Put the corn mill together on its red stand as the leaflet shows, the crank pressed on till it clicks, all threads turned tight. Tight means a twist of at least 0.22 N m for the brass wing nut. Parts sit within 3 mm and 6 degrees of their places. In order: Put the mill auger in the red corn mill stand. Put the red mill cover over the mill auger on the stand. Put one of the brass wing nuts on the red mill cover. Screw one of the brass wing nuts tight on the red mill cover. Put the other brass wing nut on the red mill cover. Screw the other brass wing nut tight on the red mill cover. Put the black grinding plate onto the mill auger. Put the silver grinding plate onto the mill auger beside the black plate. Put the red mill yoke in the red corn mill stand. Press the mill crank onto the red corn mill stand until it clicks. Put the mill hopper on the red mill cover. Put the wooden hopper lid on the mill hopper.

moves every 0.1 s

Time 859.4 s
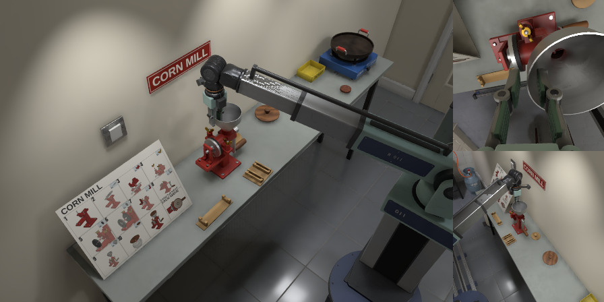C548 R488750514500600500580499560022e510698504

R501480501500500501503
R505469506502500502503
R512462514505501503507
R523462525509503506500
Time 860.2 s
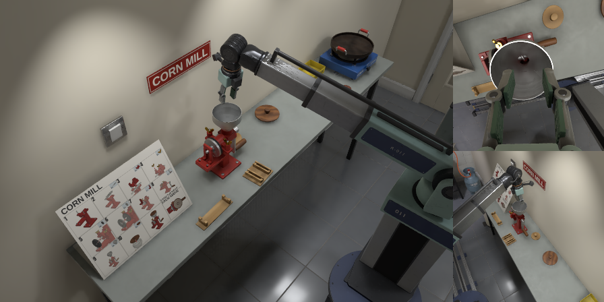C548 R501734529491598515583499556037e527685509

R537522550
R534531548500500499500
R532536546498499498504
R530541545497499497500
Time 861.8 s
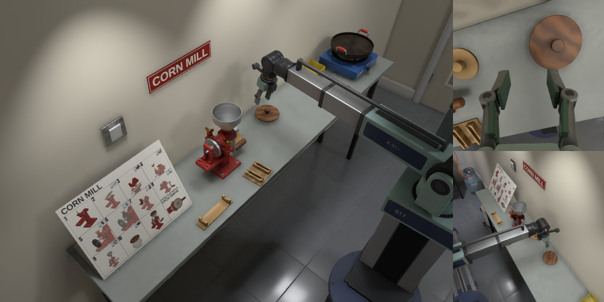C548 R540787587489598518583499556048e562731558

R525542536507502505500
R521535530506502504500
R516527523505502503500
R509516514503501502500
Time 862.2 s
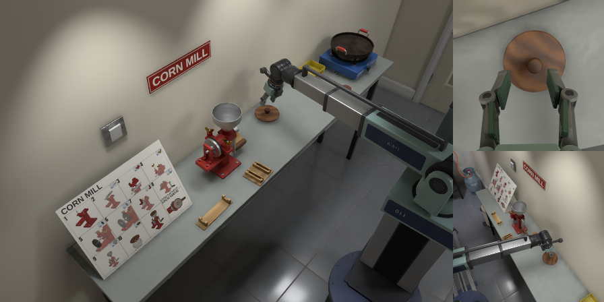C548 R547799598485596524584500554048e571743564

hold
hold
hold
R500508499
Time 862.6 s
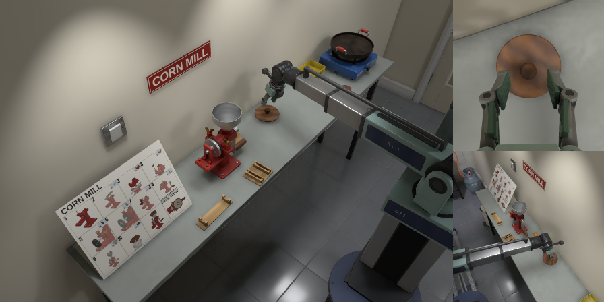C548 R548801599484595526585500553048e572745565

R500517498
R500526498
R500529499
R500526500
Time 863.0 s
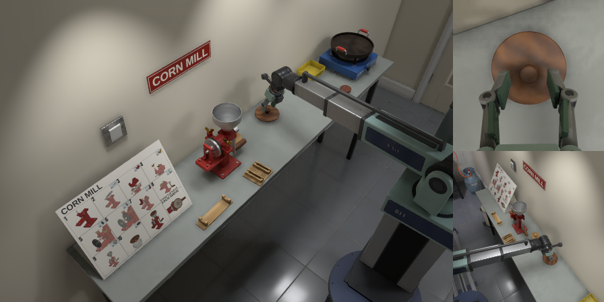C548 R548809599484595526585500553048e572751564

R500522500
R500513500
hold
hold
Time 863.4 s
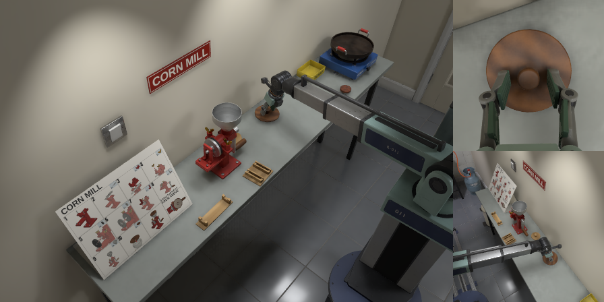C548 R548814599484595526585500553048e572756564

R500500500500500500460
R500500500500500500460
R500500500500500500460
hold
R500500500500500500465
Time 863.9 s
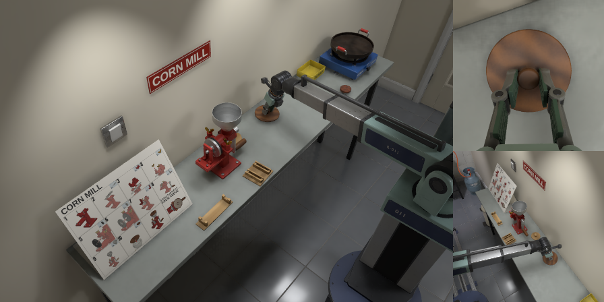C548 R548814599484595526585500553026e572756564

hold
hold
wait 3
R499490499
R498478496
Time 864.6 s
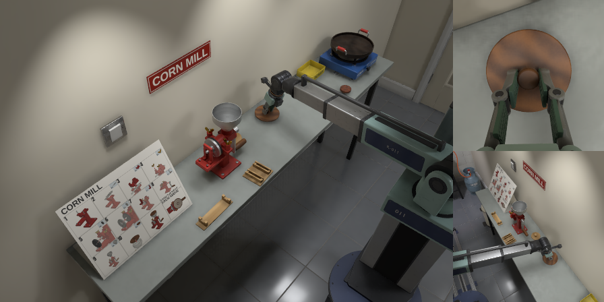C548 R548812599484595526585500553026e572755564

R492463487
R486453477
R480448469
R479446466
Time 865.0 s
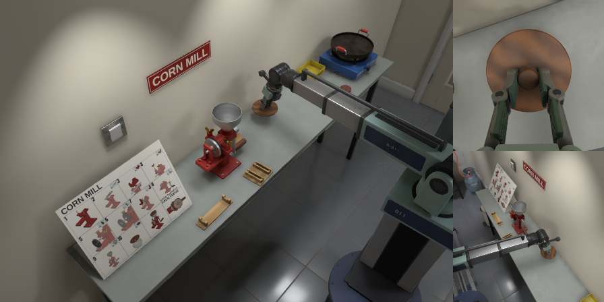C548 R543797591484595526585500553026e569743559

R478446465
R478446466
R477446465
R477447465
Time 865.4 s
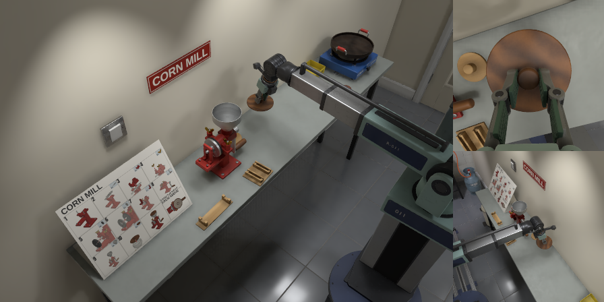C548 R536779580484595526585500553026e563727548

R477447465
R477447465
R477447465
R476447464
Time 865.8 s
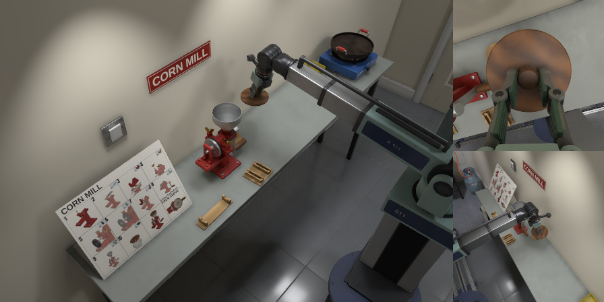C548 R528761568484595526585500553026e556712538

R476448463
R476449462
R475451461
R474453460
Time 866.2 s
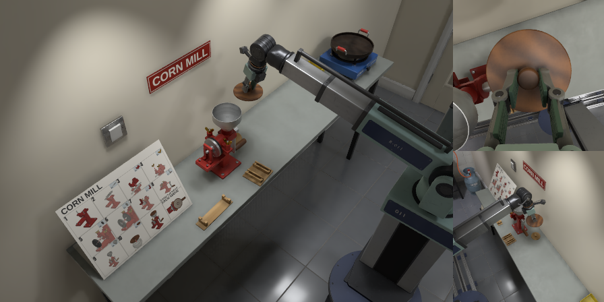C548 R520744555484595526585500553026e549697527

R472457457
R470464453
R468473448
R466483446
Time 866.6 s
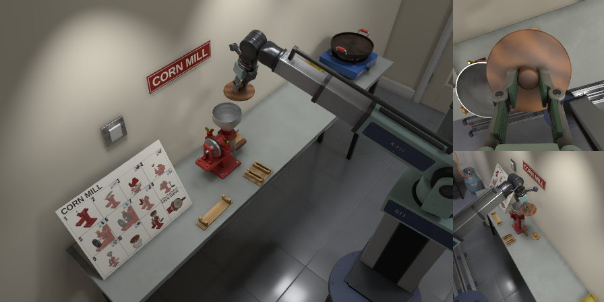C548 R510732539484595526585500553026e540686514

R467494446
R469502449
R478512462
R486518477
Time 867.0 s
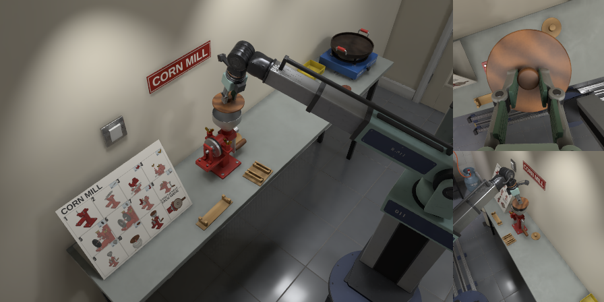C548 R500733523484595526585500553026e531685499

R494516490
hold
hold
hold
hold
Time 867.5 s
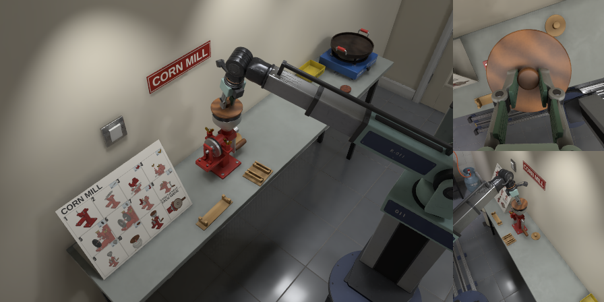C548 R499736522484595526585500553026e530689497

R500505500
R500510500
R500512500
R500511500
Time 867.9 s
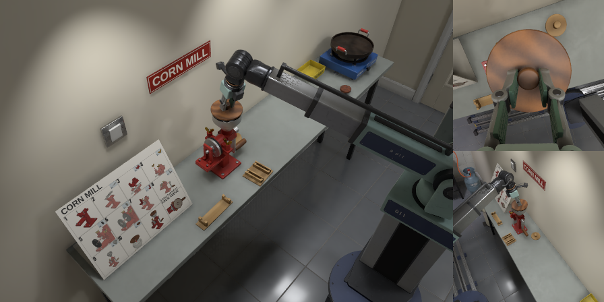C548 R499739522484595526585500553026e530691497

R500509500
R500508500
R500505500
hold
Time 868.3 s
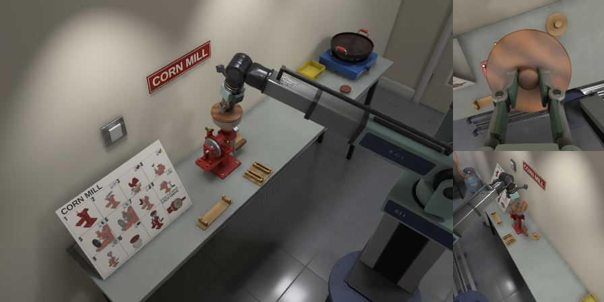C548 R499742522484595526585500553026e530693497

hold
R500500500500500500518
hold
hold
hold
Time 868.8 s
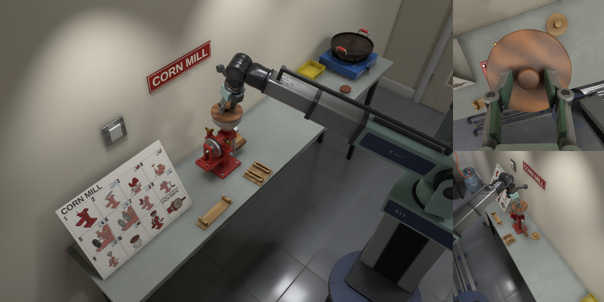C548 R499742522484595526585500553045e530694497

R500499500
R500491500
R502481498500500500512
R511474490
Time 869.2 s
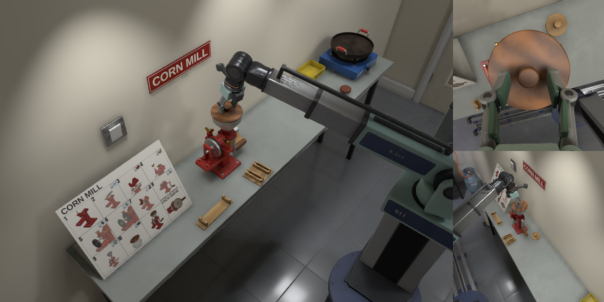C548 R499740522484595526585500553055e530691497

R522472480500500500517
R533473470
R539474464500500500512
R542475462
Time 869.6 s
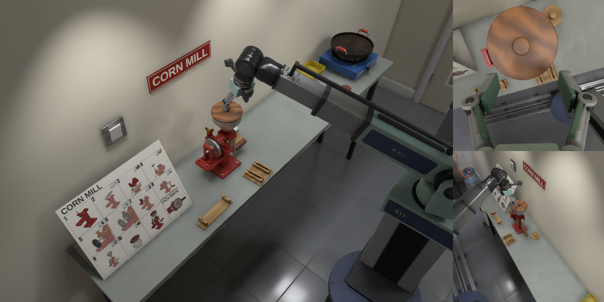C548 R508730513483595526585500553080e539684489

R541476463
R534480469
R526486476
R515492486
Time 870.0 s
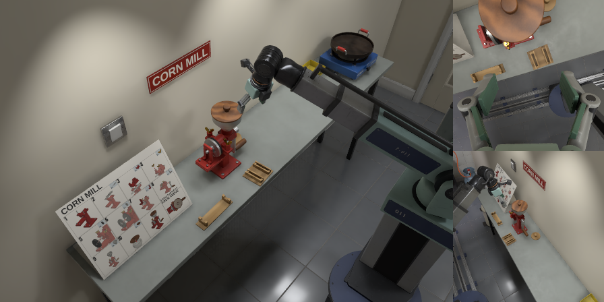C548 R520723502483595526584500554079e551678479

hold
hold
hold
hold
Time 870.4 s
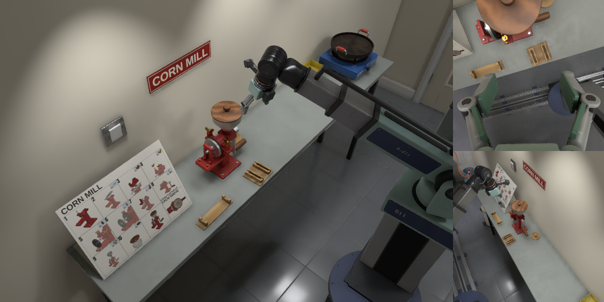C548 R522722501484595526585500553079e553678478

hold
hold
hold
hold
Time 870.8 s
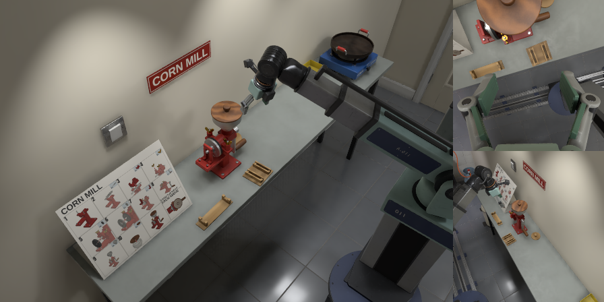C548 R522722501484595526585500553079e553678478

hold
hold
hold
hold
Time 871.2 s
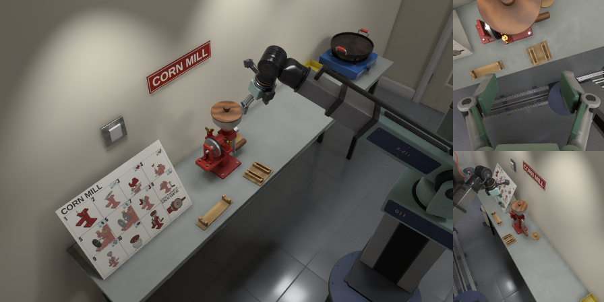C548 R522722501484595526585500553079e553678478

done
